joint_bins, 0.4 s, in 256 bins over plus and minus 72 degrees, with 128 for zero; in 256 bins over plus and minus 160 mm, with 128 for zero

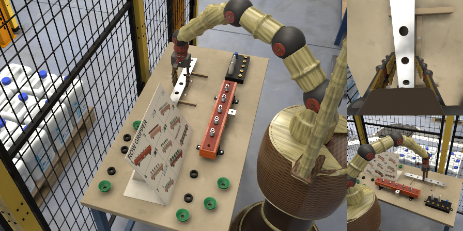R joints 9 51 21 64 0 44 61, 747 -118 855, 1 0 -100, -94 -34 0, 49. Torso joints 303. Base. Camera -142 1054 2136, 44 -54 -72, -79 -61 -2

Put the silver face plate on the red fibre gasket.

128 121 128 132 128 130 128 74 128 128 128 128
